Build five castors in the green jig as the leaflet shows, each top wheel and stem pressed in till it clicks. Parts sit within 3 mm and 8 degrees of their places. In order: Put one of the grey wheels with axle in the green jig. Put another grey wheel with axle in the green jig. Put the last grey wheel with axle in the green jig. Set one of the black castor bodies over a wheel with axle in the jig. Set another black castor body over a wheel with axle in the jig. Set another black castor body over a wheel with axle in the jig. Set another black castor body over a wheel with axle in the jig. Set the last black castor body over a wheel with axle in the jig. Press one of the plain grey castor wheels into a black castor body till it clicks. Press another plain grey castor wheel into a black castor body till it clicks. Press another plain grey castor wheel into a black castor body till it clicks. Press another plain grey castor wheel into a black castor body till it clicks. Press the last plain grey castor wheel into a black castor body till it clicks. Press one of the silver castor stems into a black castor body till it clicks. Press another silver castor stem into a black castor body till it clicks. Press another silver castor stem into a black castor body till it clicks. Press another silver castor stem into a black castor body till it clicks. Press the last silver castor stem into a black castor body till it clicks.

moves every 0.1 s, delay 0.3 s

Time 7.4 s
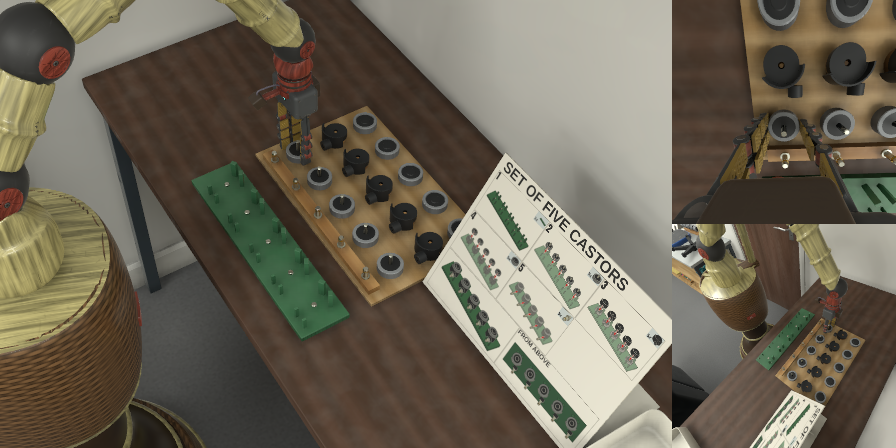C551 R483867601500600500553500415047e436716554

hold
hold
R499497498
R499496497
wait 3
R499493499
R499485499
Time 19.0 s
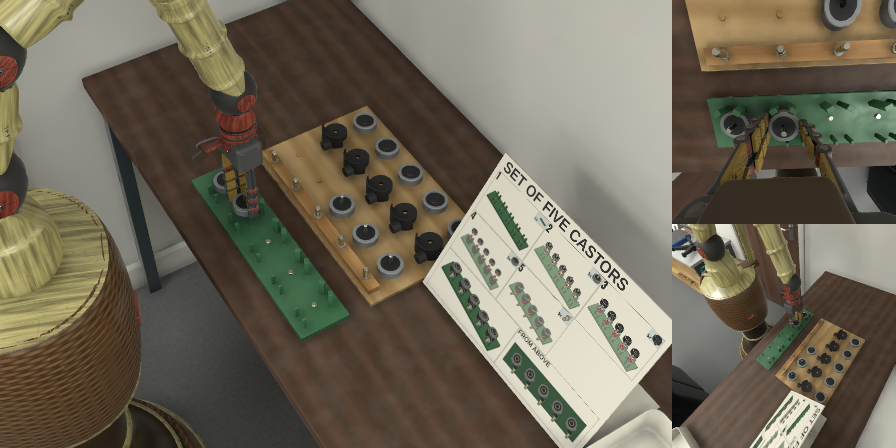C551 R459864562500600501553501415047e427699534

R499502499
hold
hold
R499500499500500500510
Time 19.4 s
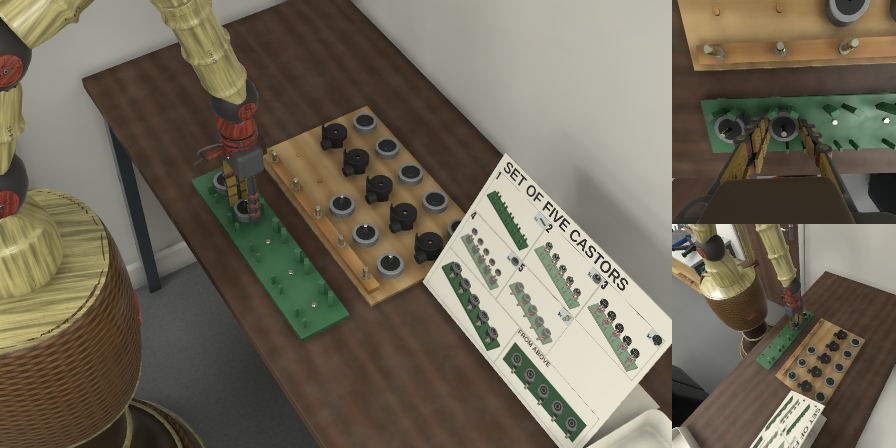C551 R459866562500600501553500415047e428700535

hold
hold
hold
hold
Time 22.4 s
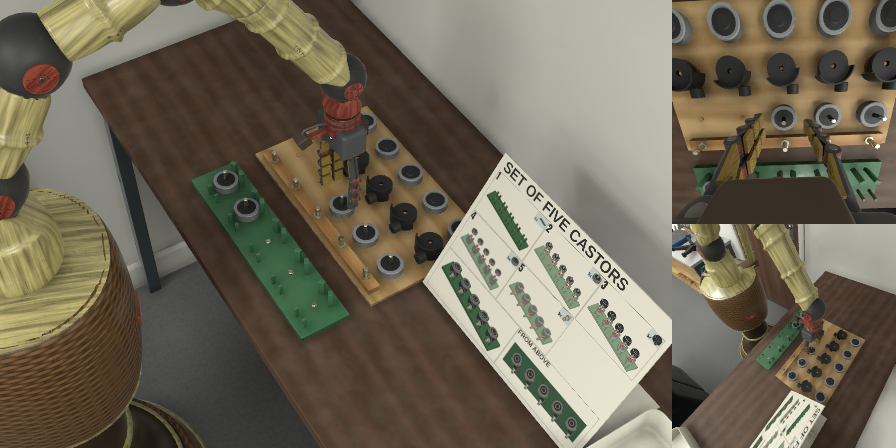C551 R505857565500600500552500415064e446708531

R499510500
R499518499
R500521499
R499518499
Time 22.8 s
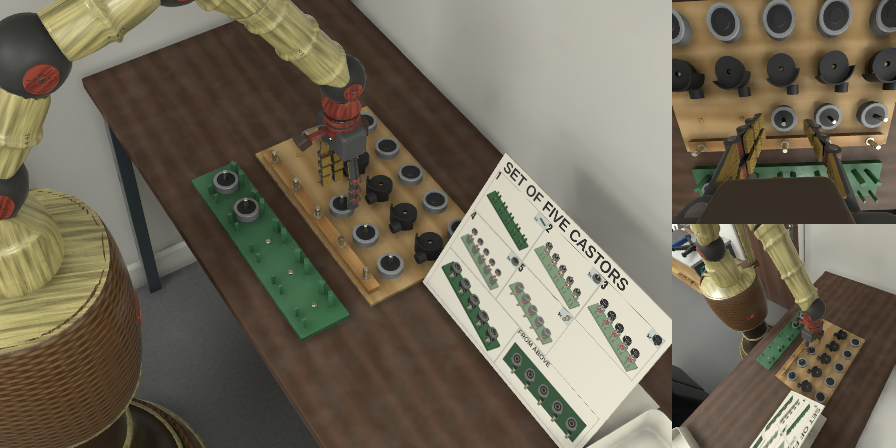C551 R505858565500600500552500415064e446708531

R499511499
R499504499
hold
hold
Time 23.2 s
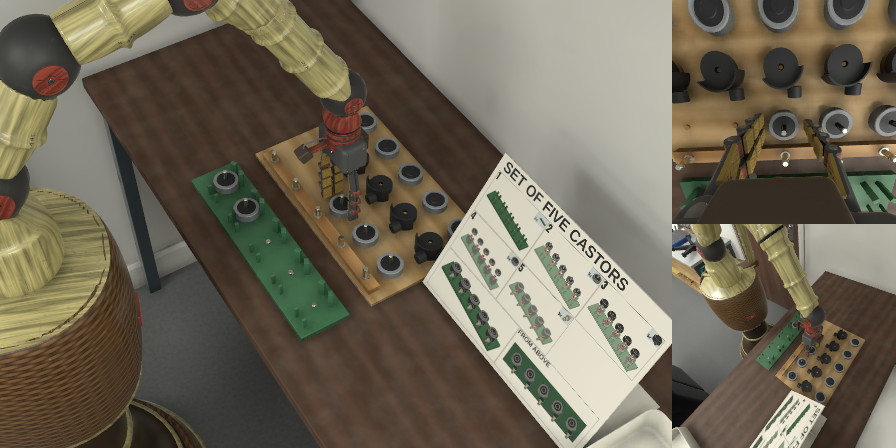C551 R505867565500600500552500415064e449714533

R500498499500499500460
R500498499500499500460
R499498499500500500460
R499498499
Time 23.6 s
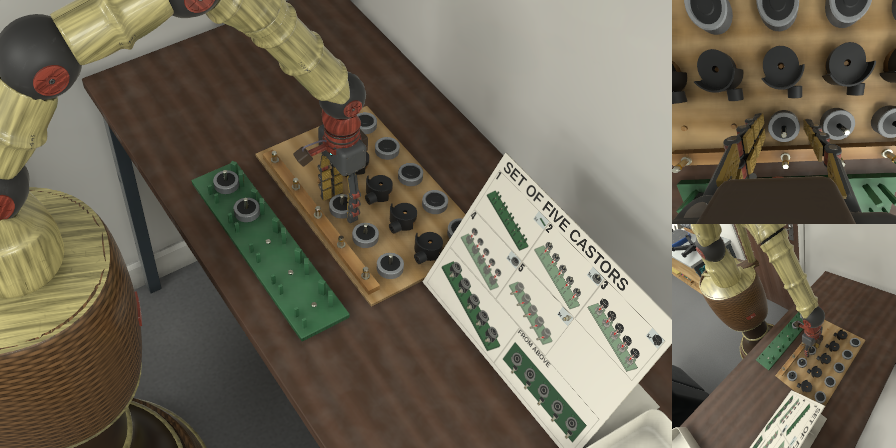C551 R505867565500600500553500415064e450715533

hold
R500498499500500500460
R499498499500500500460
R499498499500500500490
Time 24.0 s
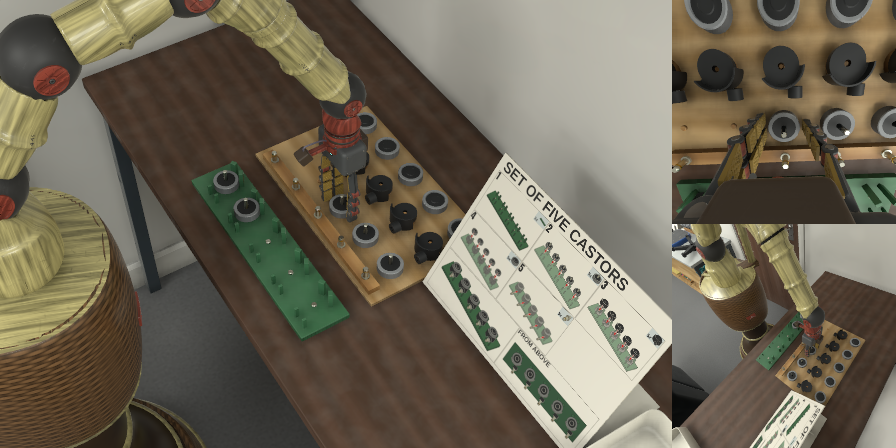C551 R505867565500600500553500415050e450715533

R499498499500500500490
R499498499500500500490
hold
hold
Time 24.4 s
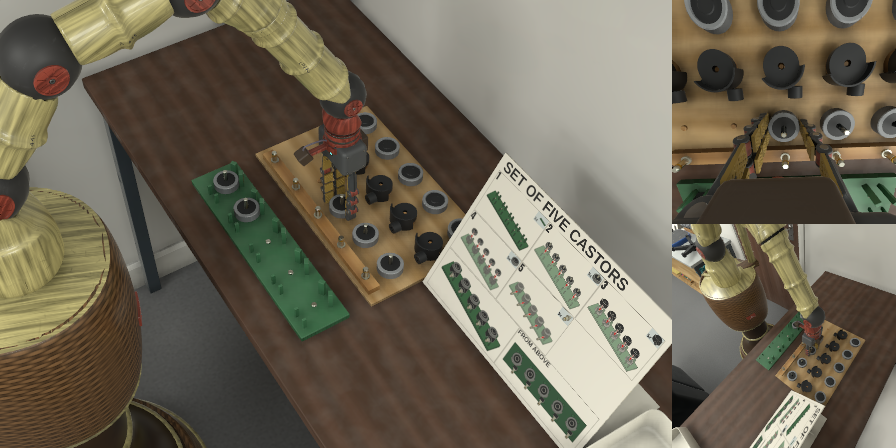C551 R505867565500600500553500415048e450715533

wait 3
R500493499
R500485499
R499471499
R494463496
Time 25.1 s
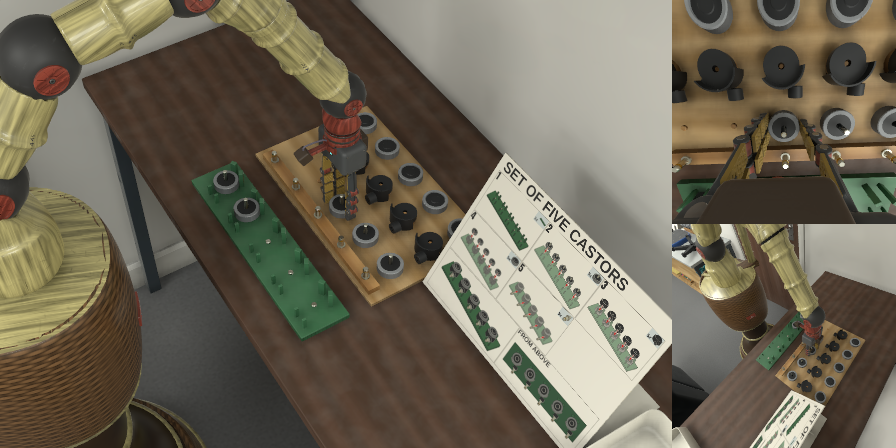C551 R505867565500600500553500415047e450715533

R479465487
R463475477
R452487470
R450493468
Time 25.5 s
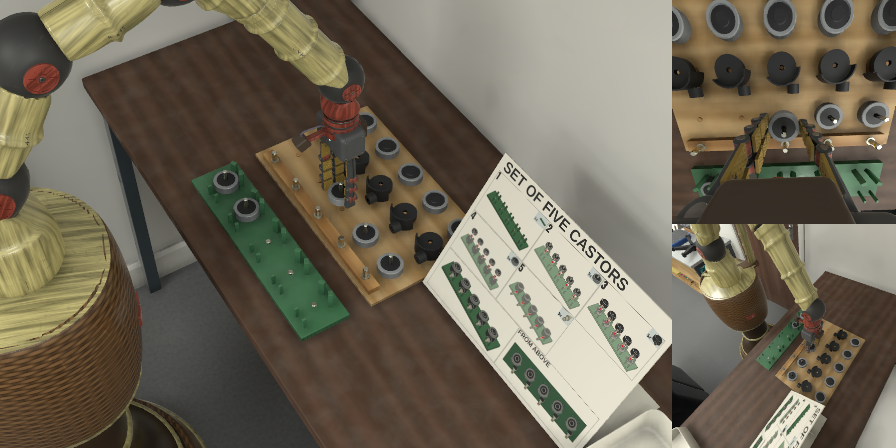C551 R503855564501600500553500415047e443705530

R450497468500500501500
R453498470
R461501476
R470505482
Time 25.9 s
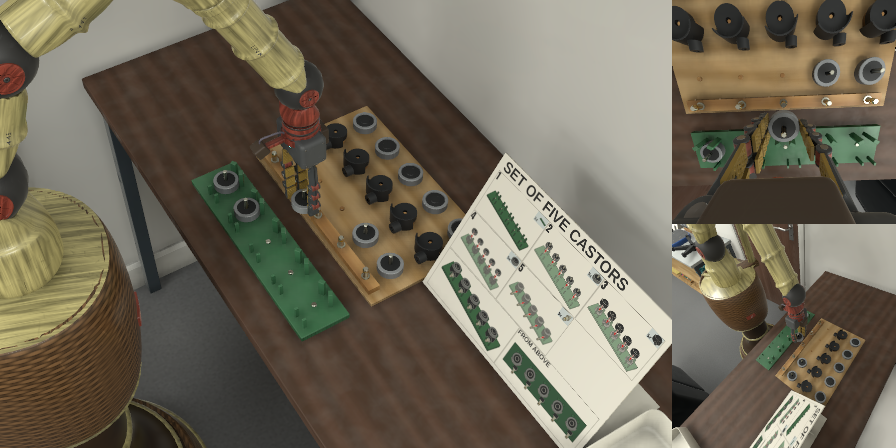C551 R483851551501600501553500415047e432695523

R483509489
R492511494
R498508498
R500503499
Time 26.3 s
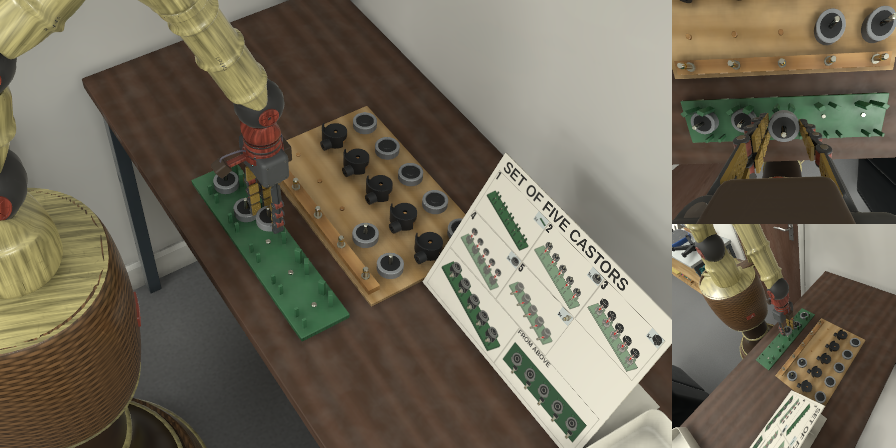C551 R471853544501600501553500415047e428692520

hold
hold
hold
hold
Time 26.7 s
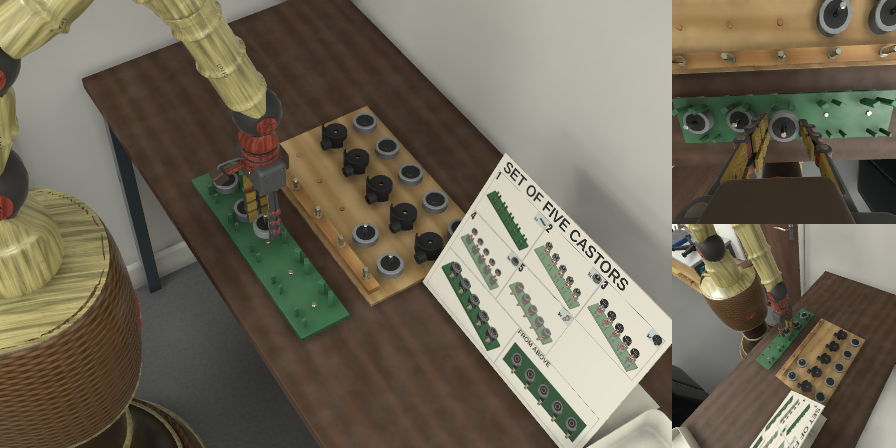C551 R470856544500600500553500415047e430694521

hold
R499503499
R499508499
R499515499
R500518500
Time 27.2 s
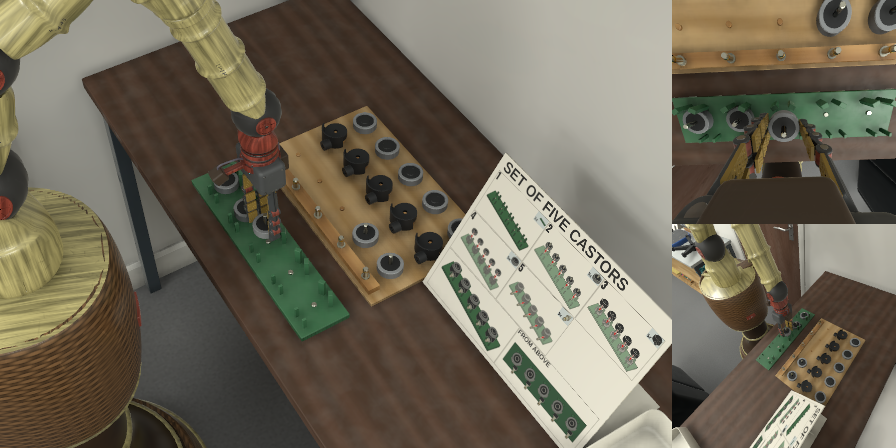C551 R470857544500600500553500415047e430694521

R500516500
R500510499
R499506498
R499505498
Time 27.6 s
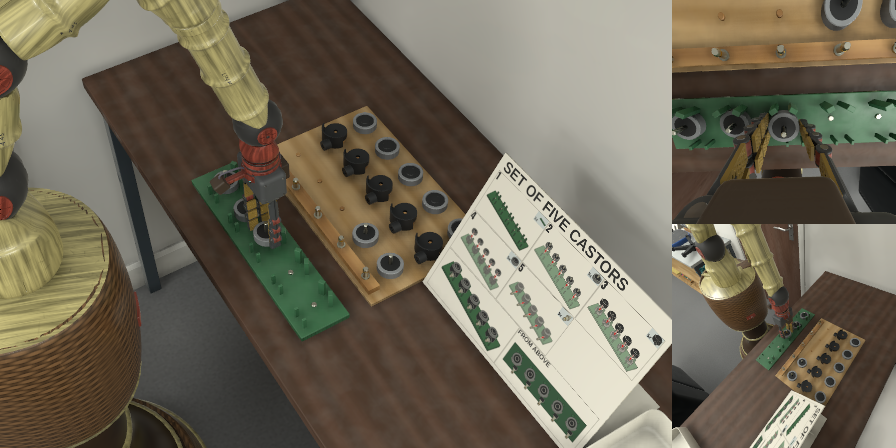C551 R471864544500600500553500415047e434699523

R499503499
hold
hold
R499499499500500500510
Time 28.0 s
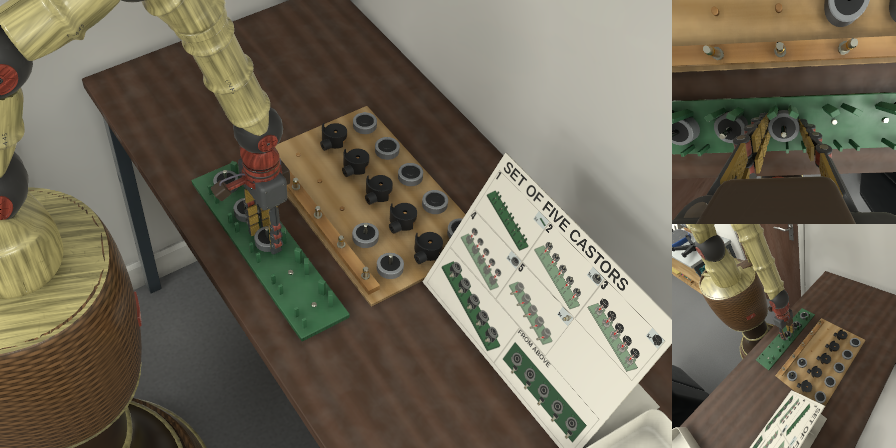C551 R471866544500600500553500415047e435701524

hold
hold
hold
hold
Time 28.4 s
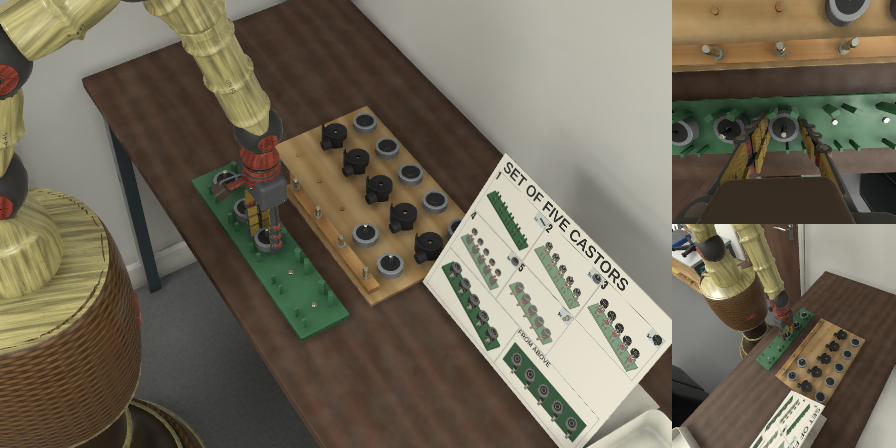C551 R471866544500600500553500415047e435701524

hold
hold
hold
R499494499500500500506
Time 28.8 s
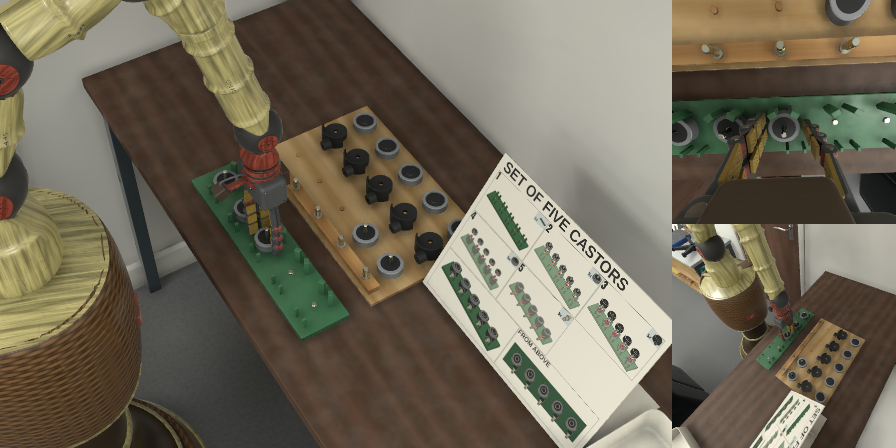C551 R470867544500600500553500415058e435701524

R500487499
R501476500
R504468500
R520468501
R537476501
R550488502
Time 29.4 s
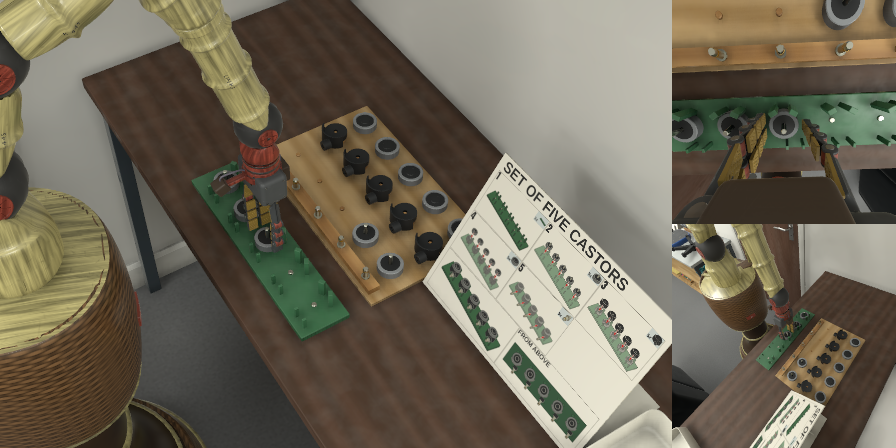C551 R471862544500600500553500415060e433698523

R555496503
R555499504
R554499503
R550499502
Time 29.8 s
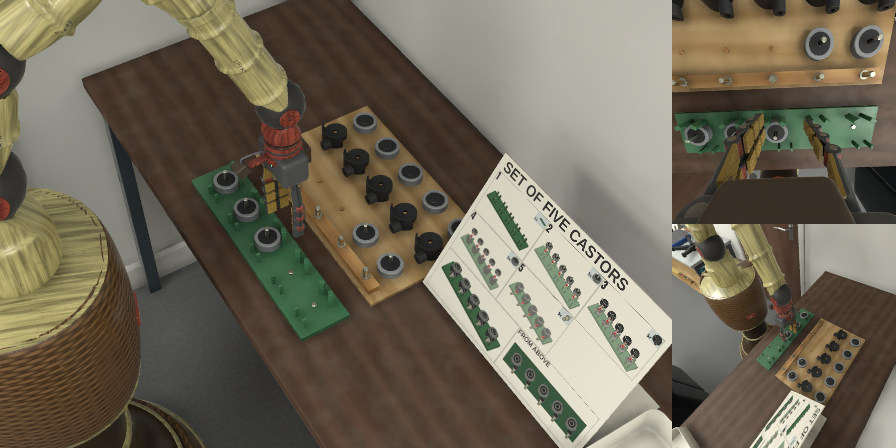C551 R486853545500600500553500415064e437697520

R545499501
R534503501
R523506501
R511510500
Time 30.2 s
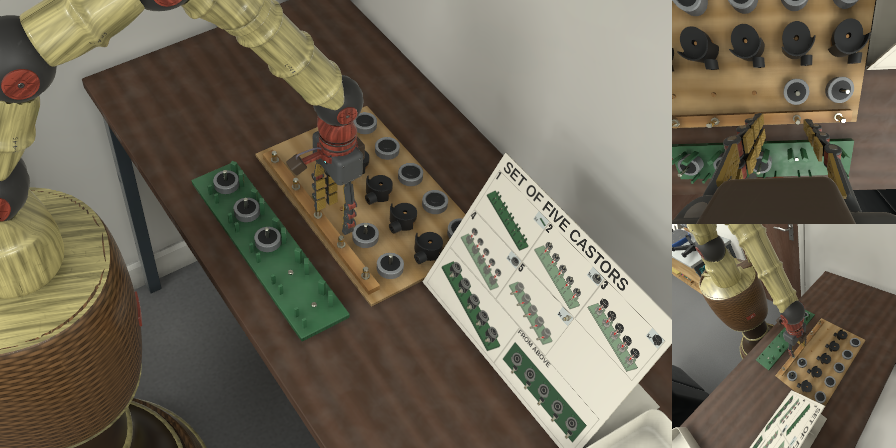C551 R505853546499600500553500415064e445702520

R504508500
R500504499
R499501499
hold
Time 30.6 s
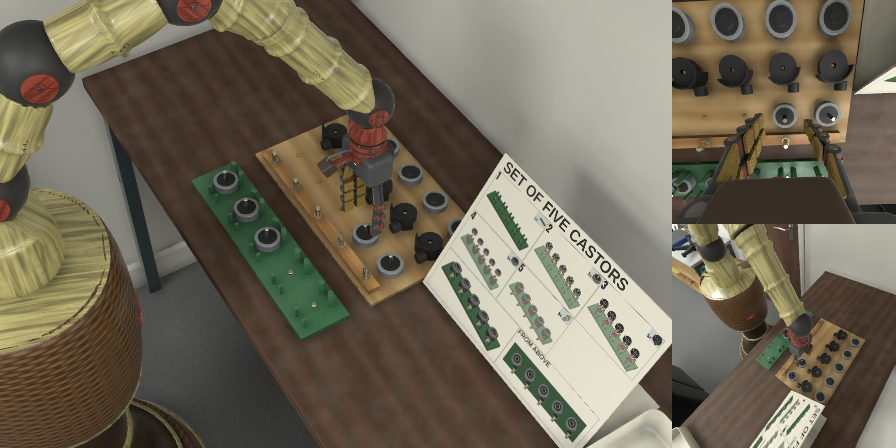C551 R517856547499600500553500415064e452709521

hold
hold
R499503499
R499509498
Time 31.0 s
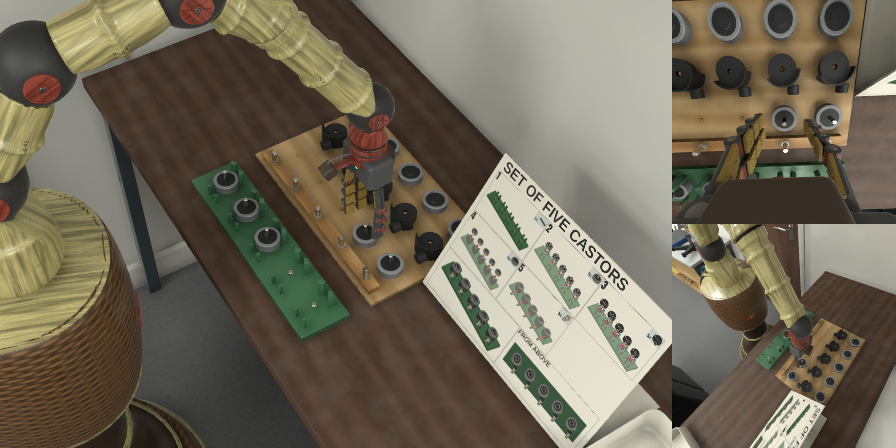C551 R517858547500600500553500415064e452710521

R499517498
R500520498
R499518499
R499511499
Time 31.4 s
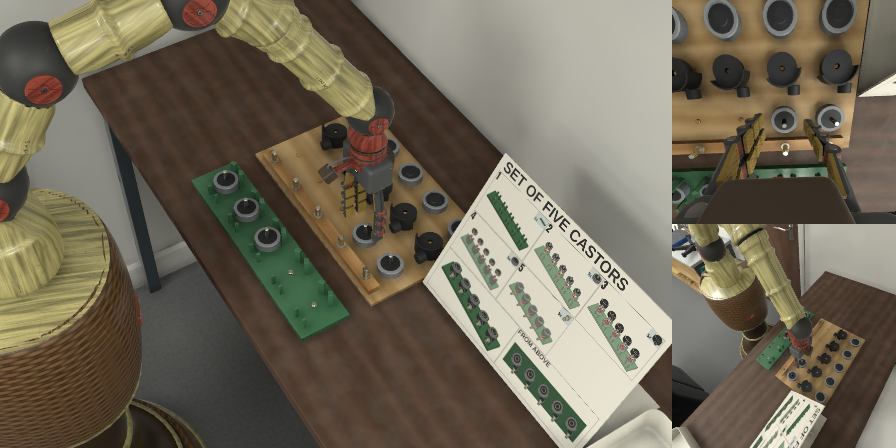C551 R517861547500600500553500415064e453712522

R499503499
hold
R499498499
R499499499500500499460
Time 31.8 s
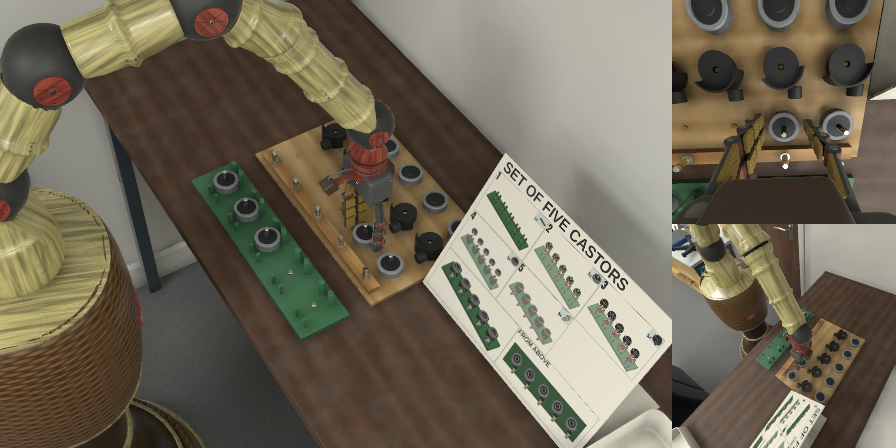C551 R517867547500600500553500415064e456716523

R500499499500500500460
R499498499500500500460
hold
R499498499501500500460
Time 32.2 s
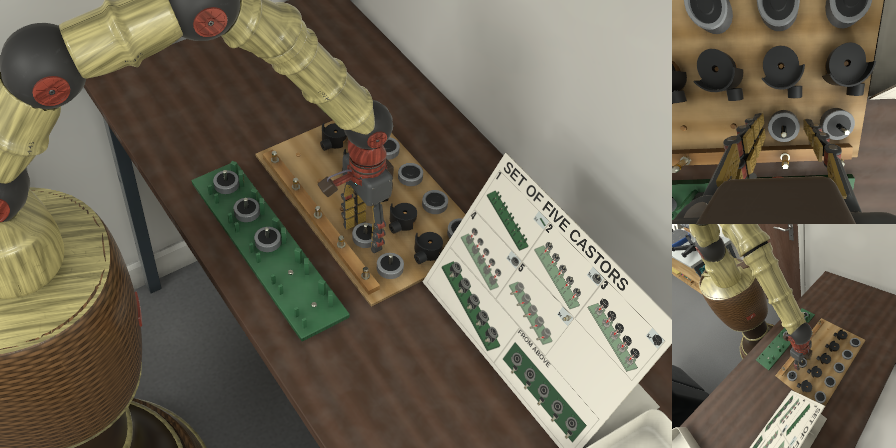C551 R516867547500600500553500415064e456716523

R500498499501500500460
R500498499500500500490
R499499499500500500490
R499498500500500500490
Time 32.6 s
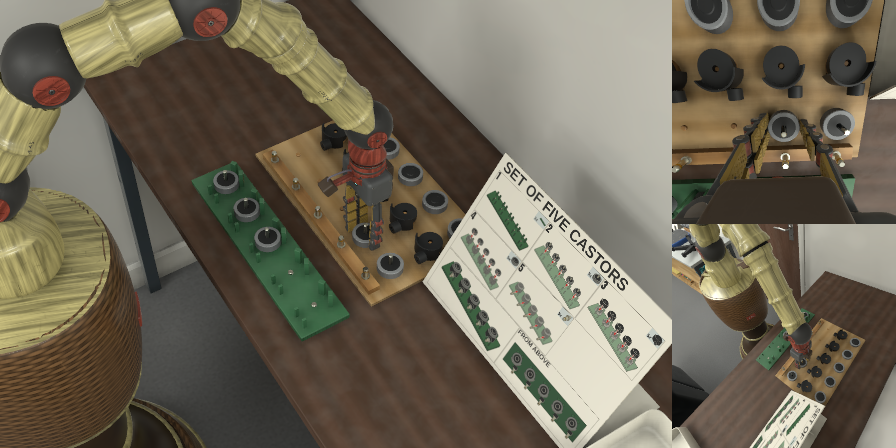C551 R517867547500600500553500415048e456716522

R499498499
hold
hold
hold
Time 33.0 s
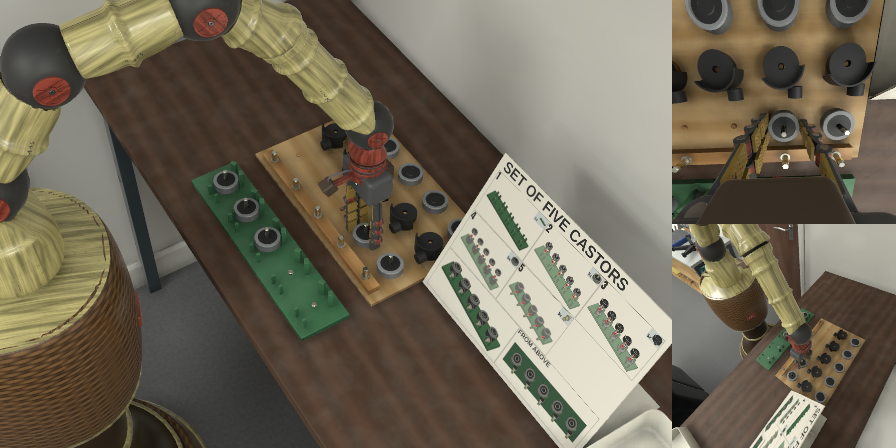C551 R517867547500600500553500415047e456716523

hold
R499493499
R499485499
R498472499
R494463496
R480465487
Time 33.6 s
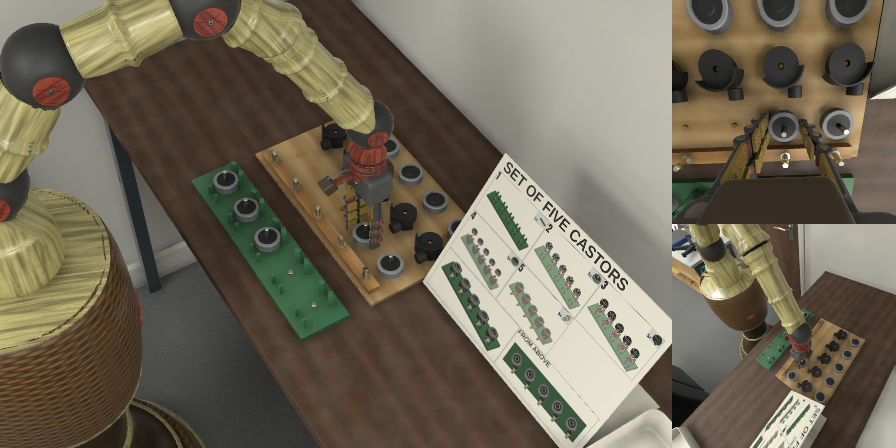C551 R517865547500600500553500415047e455714522

R464474477
R452487470
R450493469
R449498469
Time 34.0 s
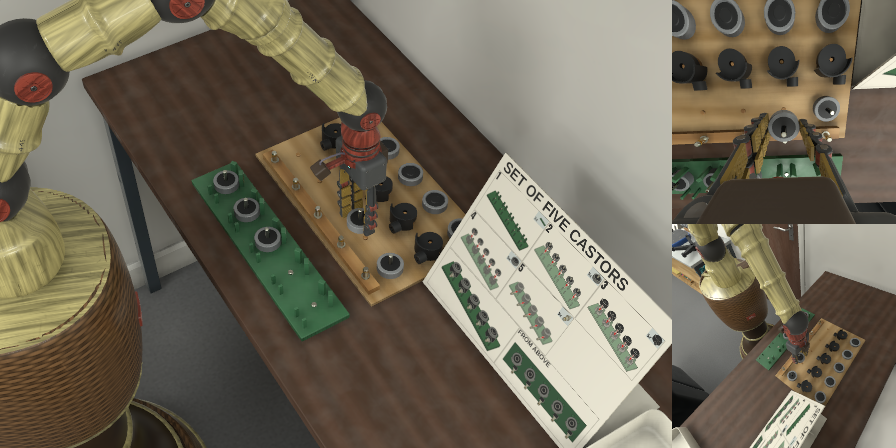C551 R509853543501600500553500415047e446703518

R453498471
R461501476
R471505482
R483509489
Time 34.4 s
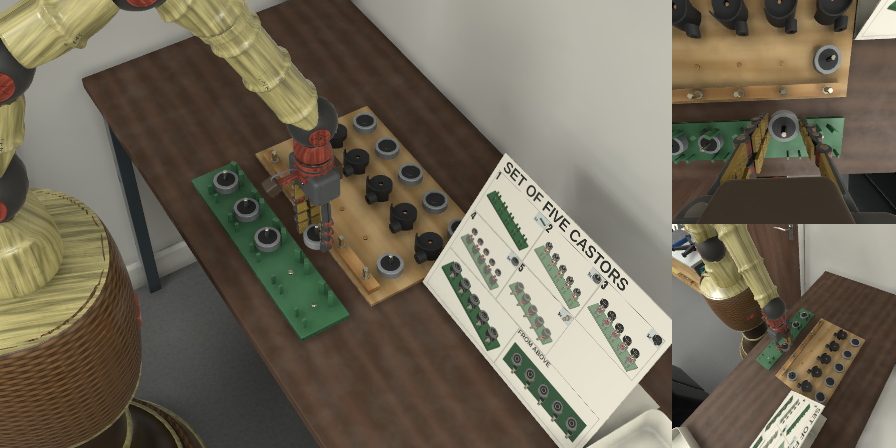C551 R489852531501600501553500415047e436694512

R493511494
R498508498
hold
R499499499
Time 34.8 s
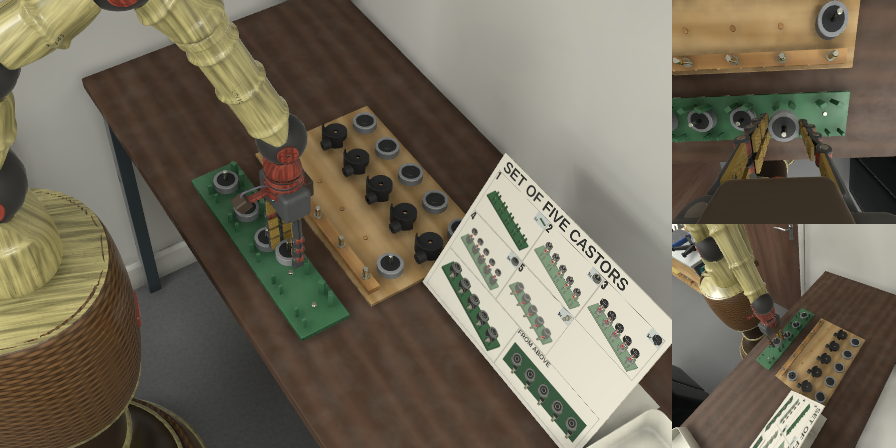C551 R482855526500600500553500415047e435694510

hold
hold
R499499499
hold
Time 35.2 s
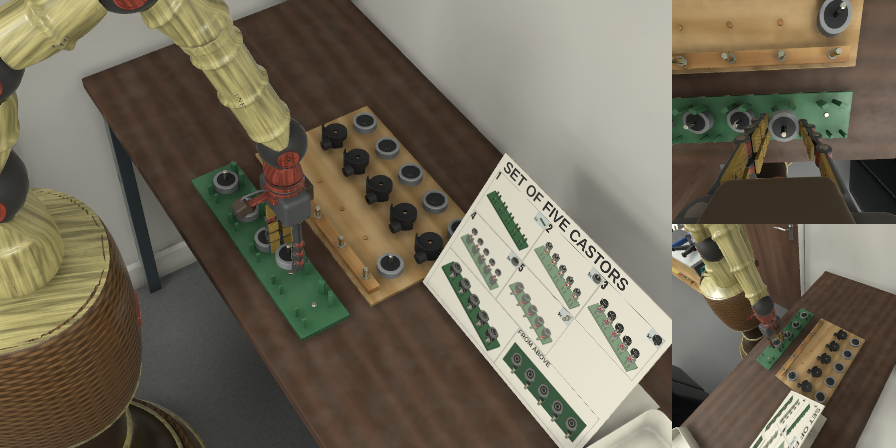C551 R482856526500600500553500415047e435695510

hold
R499503499
R499508498
R499514498
R500517499
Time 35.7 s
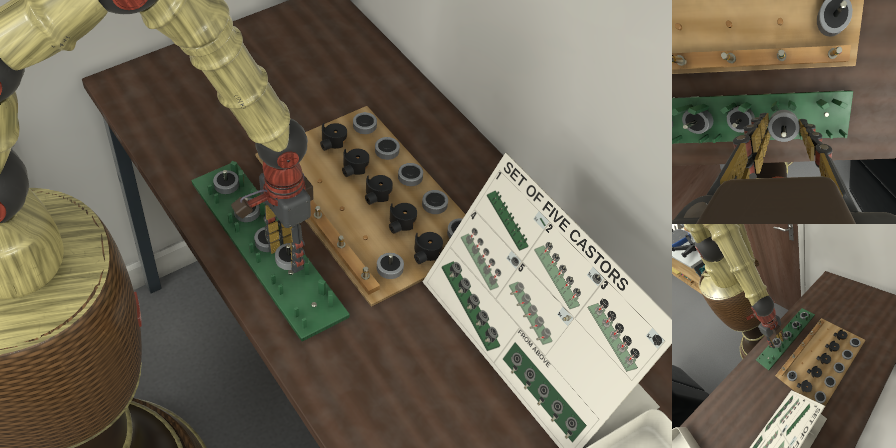C551 R481857526500600500553500415047e436695510

R500515500
R500511500500500499500
R500507499
R498505498
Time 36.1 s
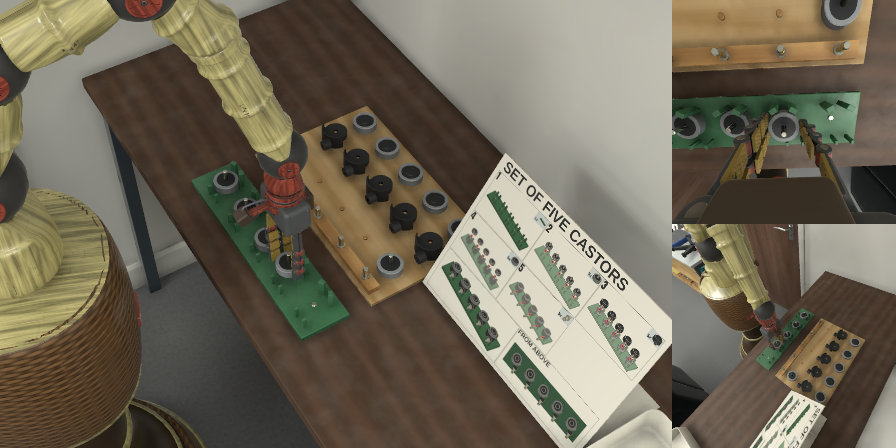C551 R481864526500600500553500415047e440700512

R499502499
hold
hold
R499499499501500500510
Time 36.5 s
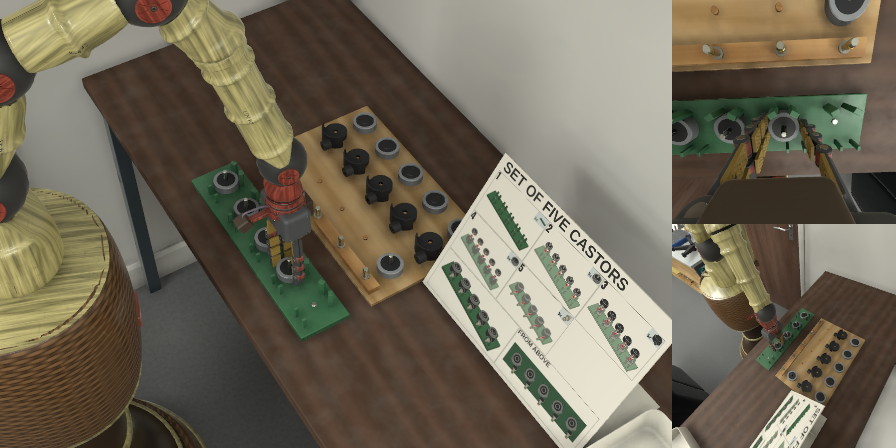C551 R482866526501600500553500415047e441702512

hold
hold
hold
hold
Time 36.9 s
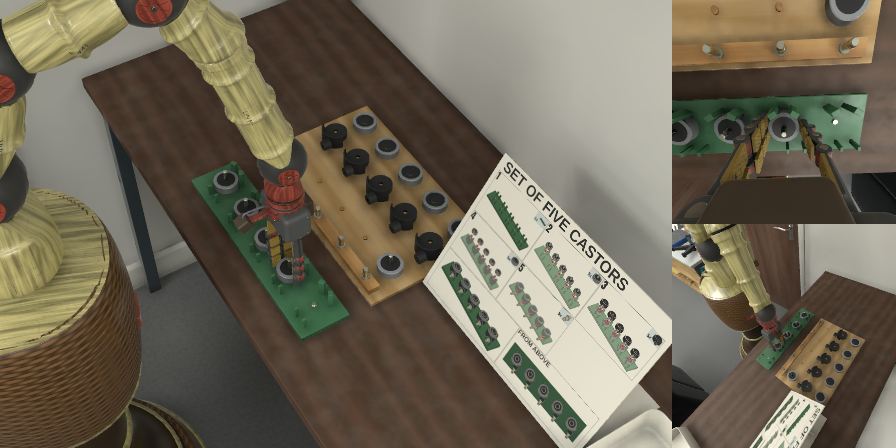C551 R482866526500600500553500415047e441702512

hold
hold
hold
R500494499500500500506
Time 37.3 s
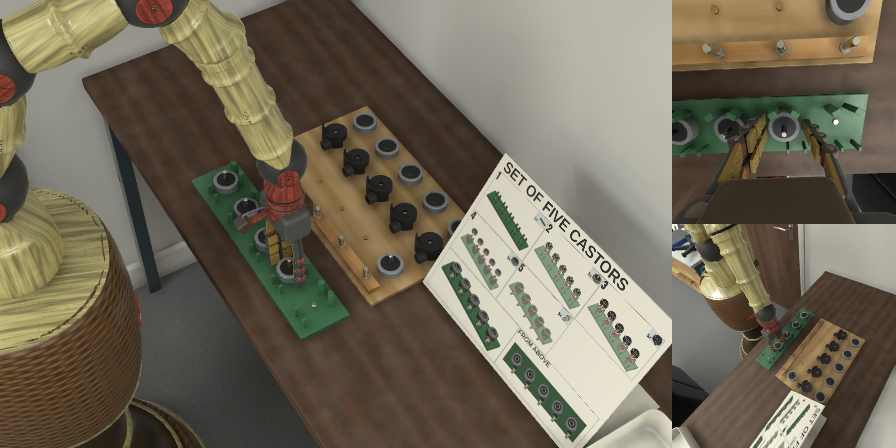C551 R481867526500600500553500415058e441702512

R500487499
R501475499
R503468499
R520469501
R537477502
R551488503
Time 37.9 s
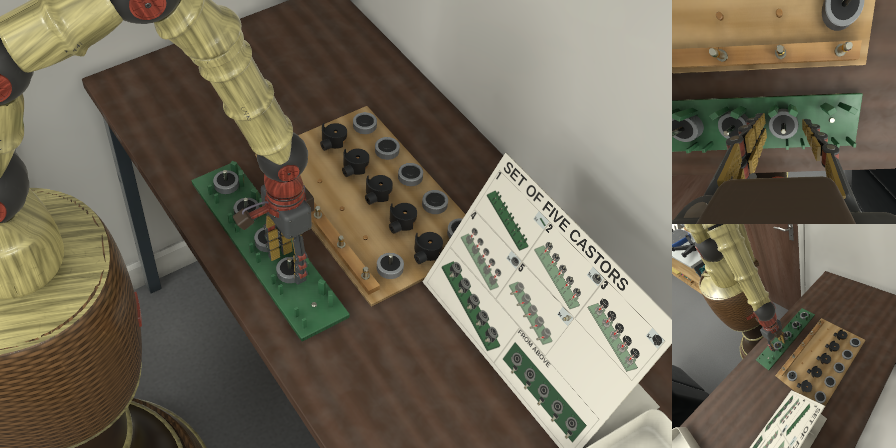C551 R482862526500600500553500415063e439698511

R555496503
R555500503
R553499503
R550498502
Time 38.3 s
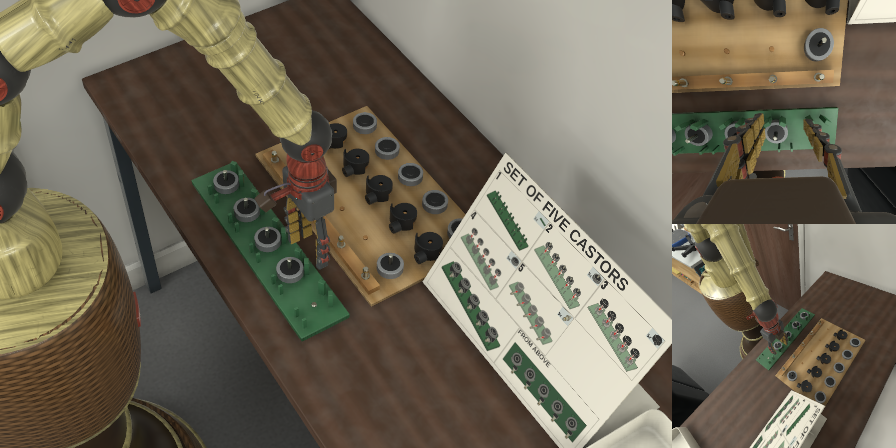C551 R494853527500600500553500415064e439696510

R545499502
R534503501
R523507501
R511509500
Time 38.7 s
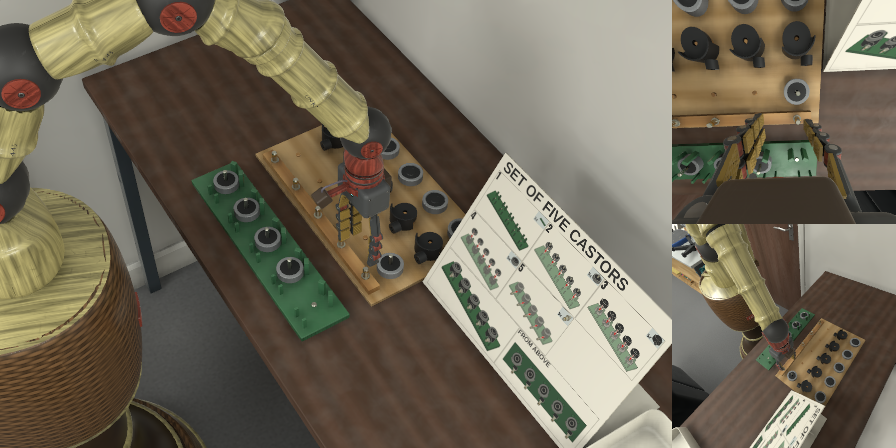C551 R519853529499600500553500415064e453706510

R504508499
R500505499
hold
hold
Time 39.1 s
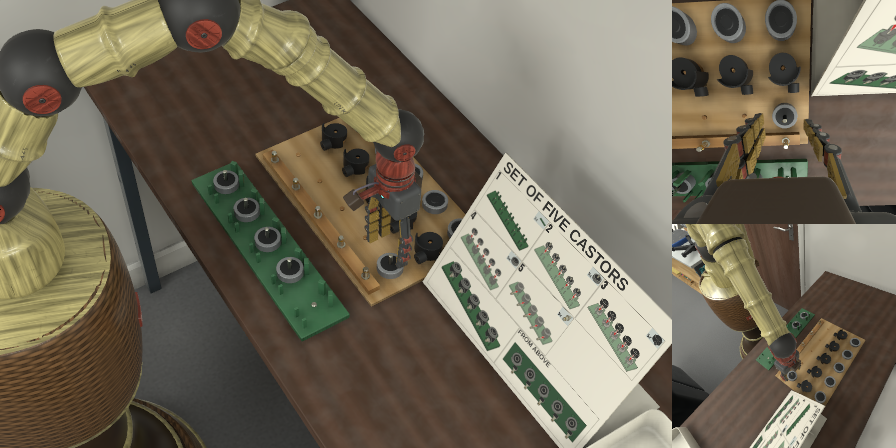C551 R528856529500600500553500415064e457712511

R500498499
hold
R500501499
R499506499
R499512499
